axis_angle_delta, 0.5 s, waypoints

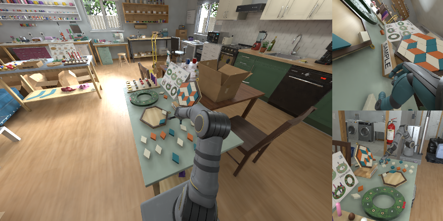R 555 -213 848, 1 -16 -99, 84 -53 10, 27, tips 14 12 91, 13 66 92, 5 36 62. Base. Camera 28 134 1449, 72 -30 -63, -38 -93 1

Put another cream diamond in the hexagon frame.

position: -4.0 -8.3 -0.4; rotation: 0.38 -0.08 -0.92 21.8; gripper: 2.7; thumb: -0.1 0.0 0.0; index: 0.0 -0.1 0.0; middle: 0.0 0.0 0.0
base: 0.0 0.0 0.0
